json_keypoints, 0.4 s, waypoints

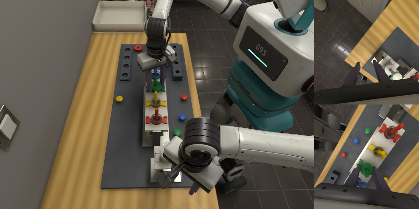R 478 -132 163, 0 0 -100, 100 9 0, 46. L 548 268 195, 0 0 -100, 47 -88 0, 50. Base. Camera 691 401 777, -23 -57 -79, -93 36 2
{"right": {"points": [478.6, -132.2, 283.4, 445.2, -135.0, 163.5, 511.2, -129.3, 163.3]}, "left": {"points": [548.0, 268.2, 315.1, 564.1, 237.2, 195.1, 531.2, 299.0, 195.1]}, "base": [0.0, 0.0, 0.000]}

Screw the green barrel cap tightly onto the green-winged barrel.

{"right": {"points": [478.3, -132.1, 283.3, 449.6, -132.2, 163.3, 506.6, -132.1, 163.2]}, "left": {"points": [548.3, 267.9, 315.3, 564.3, 236.9, 195.3, 531.4, 298.7, 195.4]}}
